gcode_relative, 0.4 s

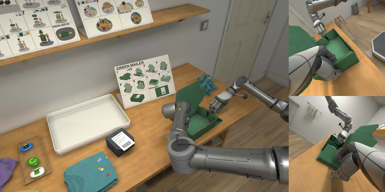R 601 -214 851, 8 43 -90, 17 88 44, 36, tips 14 25 134, 25 76 136, 7 77 135, -12 77 131. L 641 96 857, 1 7 -100, 9 99 7, 4, tips 17 -40 133, 24 -60 133, 7 -61 133, -11 -61 130. Base. Camera 174 795 1780, 59 -52 -62, -67 -74 -2

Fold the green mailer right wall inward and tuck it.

T1 G91 G1 X0.0 Y4.5 Z-0.2 A8.3 B-1.6 C0.6 S36.4
T2 G91 G1 X0.0 Y0.0 Z0.0 A0.0 B0.0 C0.0 S0.6
